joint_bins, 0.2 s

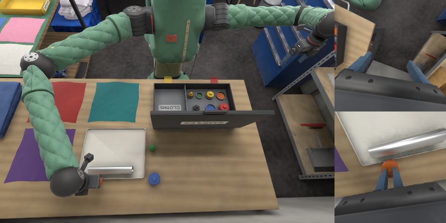R joints 101 53 -100 79 96 -90 31, 893 -476 76, 0 0 -100, 11 99 0, 14. L joints -38 87 70 128 109 -116 45, 459 528 233, 0 0 -100, -9 100 0, 100. Torso joints 446. Base. Camera 938 -197 825, -41 9 -91, 13 99 4

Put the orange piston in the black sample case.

135 141 125 153 130 126 139 21 128 128 128 128 128 128 128 232 127 128 128 128
